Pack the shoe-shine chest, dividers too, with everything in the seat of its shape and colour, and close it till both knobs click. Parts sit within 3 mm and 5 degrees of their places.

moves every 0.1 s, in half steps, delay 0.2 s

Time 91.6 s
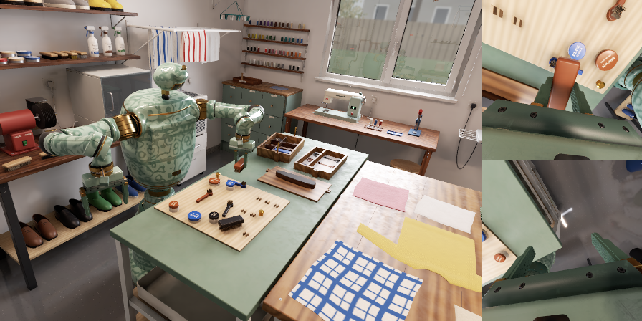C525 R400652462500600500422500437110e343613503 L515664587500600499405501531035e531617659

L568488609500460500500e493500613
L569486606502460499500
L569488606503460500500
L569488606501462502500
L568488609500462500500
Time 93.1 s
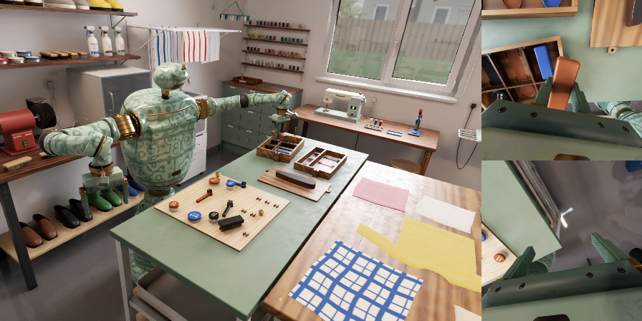C525 R400652462500600500422500437110e342613503 L571655674499600499429499430035e514618716

L563526598502460499500
L556548588502462499500
L540566562503476498500
L526574536
L513558518
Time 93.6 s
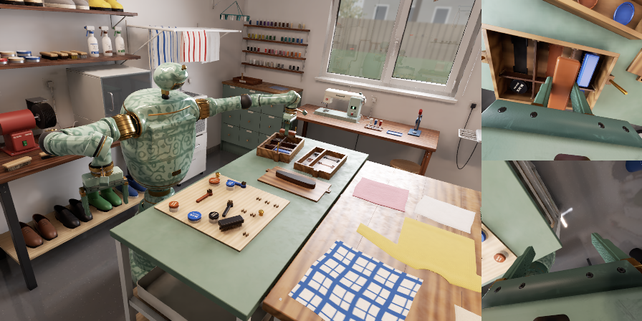C525 R400652462500600500422500437110e342613503 L585662696499600499455499411035e516618714

L503536508
L500518503
hold
hold
hold
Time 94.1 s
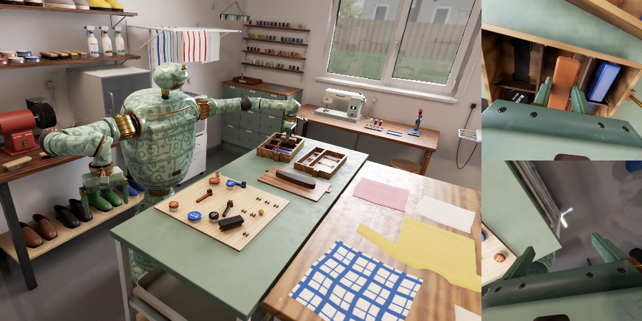C525 R400652462500600500422500437110e343613503 L588674700500600500456500410035e516621713

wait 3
L500508500
L500518500
L500530503501500502500
L500538500
L500536500
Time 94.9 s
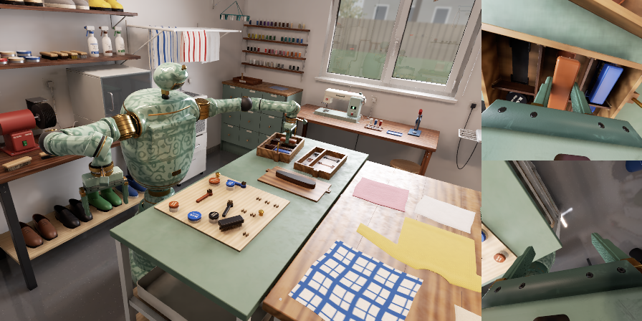C525 R400652462500600500422500437110e343613503 L588678700500600501456500410035e517622713

L500526500
L498516501
L498510501
L500510500
L500512500
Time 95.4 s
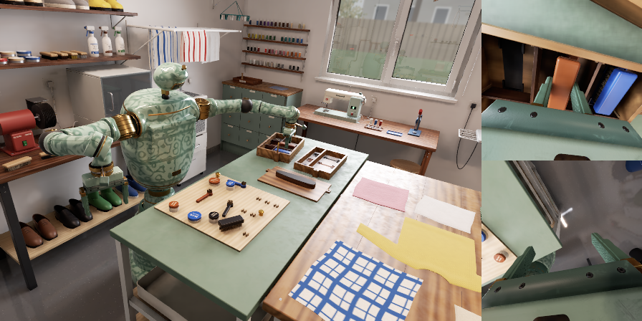C525 R400652462500600500422500437110e343613503 L588684700499600501456500410035e517624712

L500508500
hold
hold
L498502501
L498504501
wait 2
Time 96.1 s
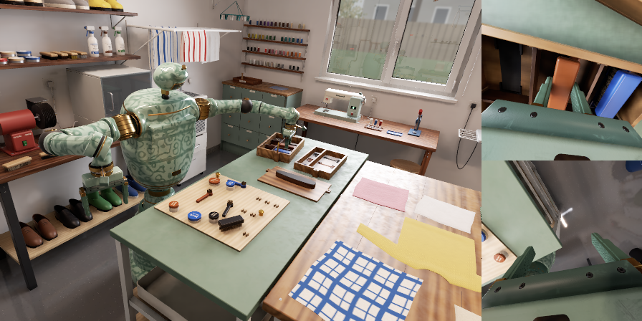C525 R400652462500600500422500437110e343613503 L588686700500600501456501410035e517624712

hold
L500506500500500500510
hold
hold
L498500501
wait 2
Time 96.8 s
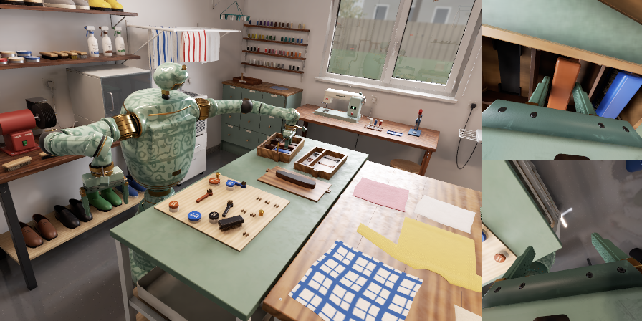C525 R400652462500600500422500437110e343613503 L588687700500600501456501410045e517625712

hold
L500490500
L500478500
L498458501
L498442501
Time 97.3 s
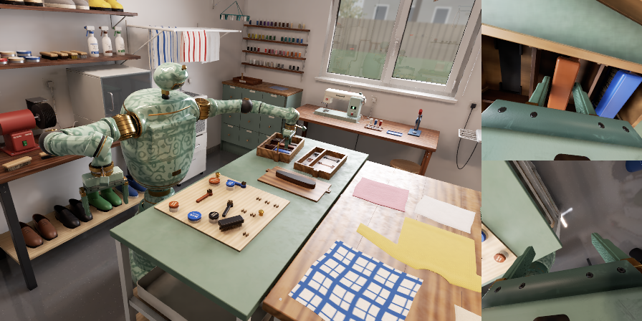C525 R400652462500600500422500437110e343613503 L588686700500600501456501410045e517624712

L498426501
L500416500e505472497
L498424501e507474493
L498434501
L498456501
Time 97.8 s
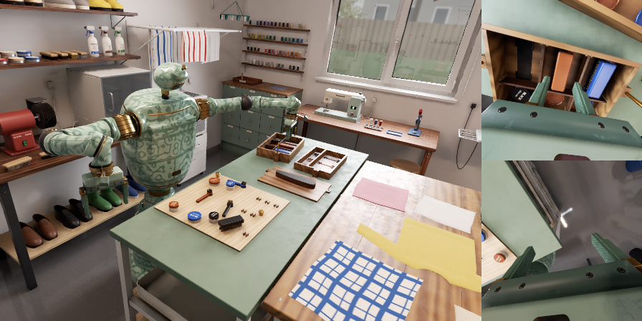C525 R400652462500600500422500437110e343613503 L588666700500600501456501410045e517619712

L500474500
L500488500
hold
hold
B500499501
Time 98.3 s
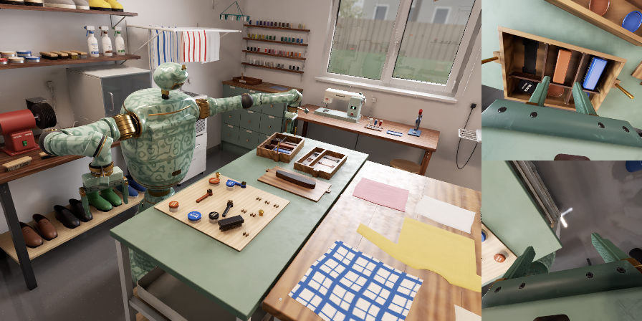C525 R400652462500600500422500437110e343613503 L588659700500600501456500410045e517617711

B498493507
B494482517
B492473526
L493492497 B491471528
B493476523
B496486513
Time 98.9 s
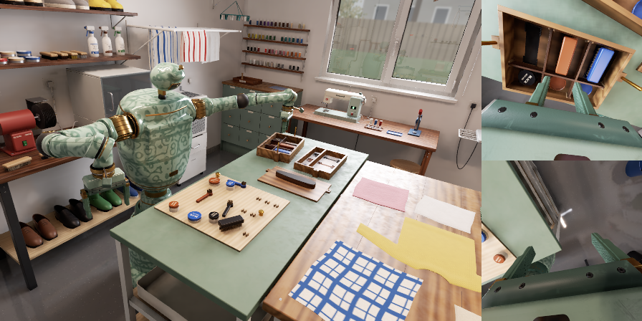C525 R402652457500600500426500433110e343613494 L576659706500600501461501408045e503617713

hold
hold
hold
hold
hold
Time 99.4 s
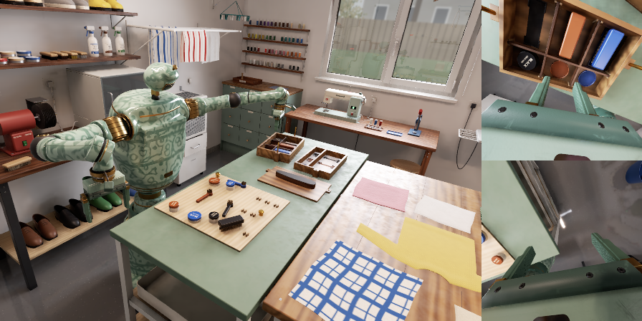C525 R404652455500600500428500430110e343613490 L570659709500600501464501407045e498617713

hold
L494502492
L484502477500502500503
L470504458
L456506438500504500500
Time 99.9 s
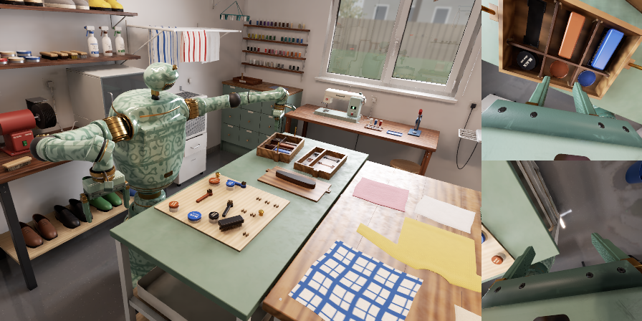C525 R404652455500600500428500430110e343613490 L569659708500600501464501407045e498617714

L443510420498506501500
L432512406498506501504
L428514399498506501500
L428514399498506501503
L428514399498506501500
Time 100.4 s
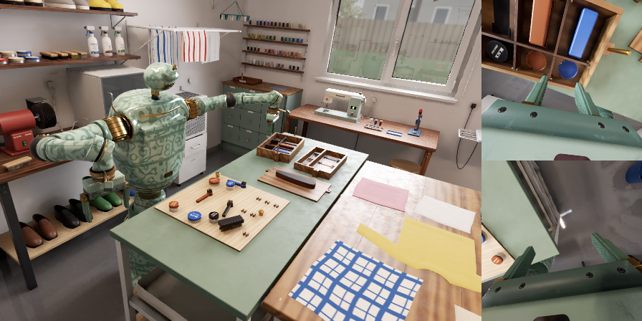C525 R404652455500600500428500430110e343613490 L555662687501600501460501408052e491619721

L429512398500506503500
L431512400498506504500
L429514398497506502505
L428514399498506501500e533494464
L429512401498506501500e537490456
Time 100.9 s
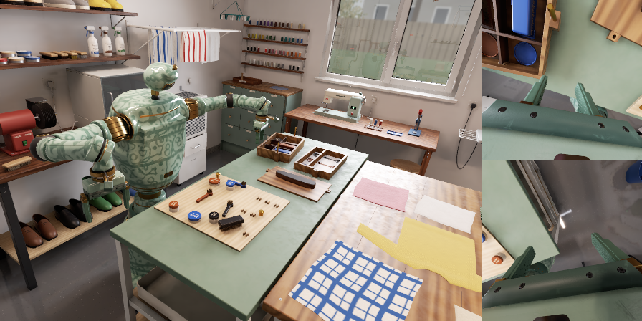C525 R404652455500600500428500430110e343613490 L538665662500600501455501411055e493620719

L429512398498506501500
L431512400498506501505
L429514398498506501500
L431514400498506501500
L431512400498506501500
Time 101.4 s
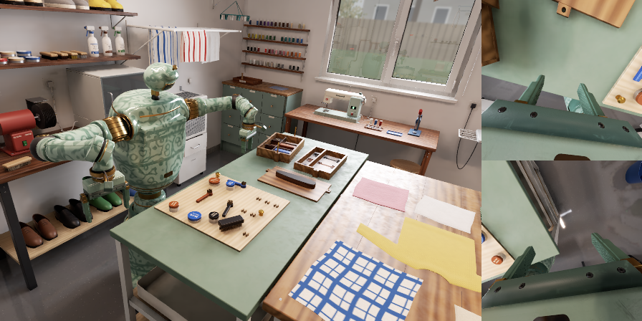C525 R404652455500600500428500430110e343613490 L517669632501600501450501413065e506618701

L429512398498508501505
L428514396498508501500
L429514398498506501500
L431512400498506501500
L432512401498506501504
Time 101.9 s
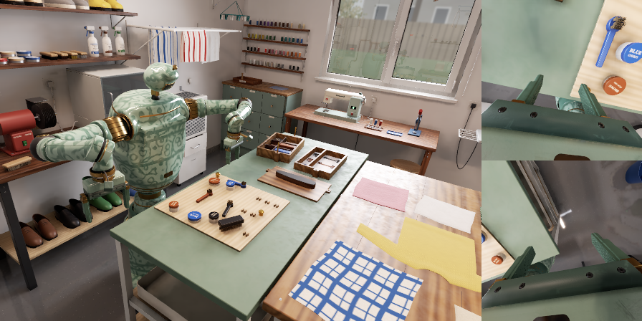C525 R404652455500600500428500430110e343613490 L500673608501600501445501416070e515616678

L438514414498504501500
L449514428496504501500
L466516453
L484516474498502501500
L495510489
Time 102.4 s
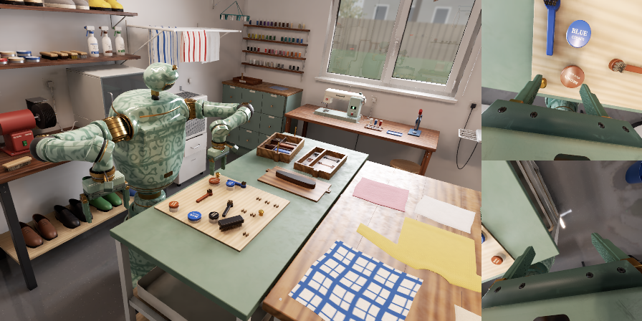C525 R404652455500600500428500430110e343613490 L482677582500600501441501419074e514617646

L498504497
hold
hold
hold
L500508500e500514500
L499520498499500498500
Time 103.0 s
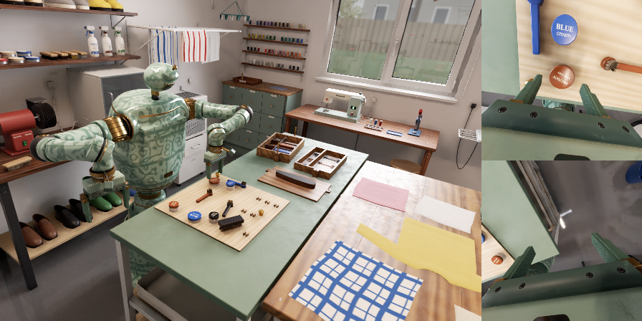C525 R404652455500600500428500430110e343613490 L481679580500600500441500419074e514618645

L500532500
L498540501
L500534500
L500522500
hold
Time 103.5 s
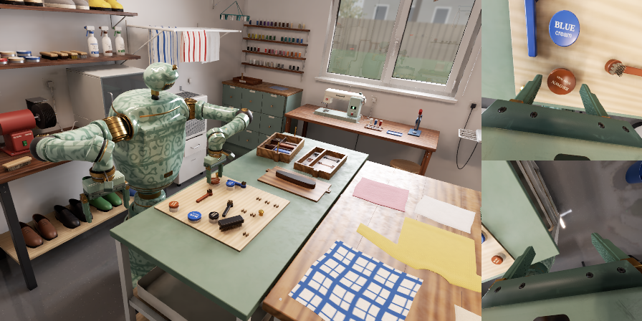C525 R404652455500600500428500430110e343613490 L481687580500600500441500419074e514624644

hold
hold
L500500500500500500472
hold
hold
